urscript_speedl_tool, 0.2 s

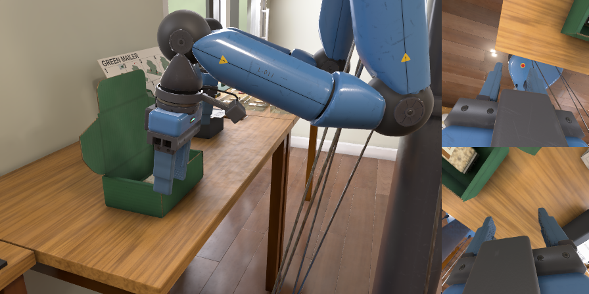R -67 302 1024, -16 98 -6, -54 -4 84, 78. L -82 271 561, -14 99 4, 30 0 95, 45. Base. Camera 439, 0 36 93, 100 0 0

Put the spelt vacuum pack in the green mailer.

speedl(in_tool([-0.188, 0.167, -0.054, -0.09, 0.16, 0.80]), a=5) # right
rq_move(44) # right
speedl(in_tool([0.000, 0.000, 0.000, 0.00, 0.00, 0.00]), a=5) # left
rq_move(132) # left
set_base([0.000, 0.000, 0.00])
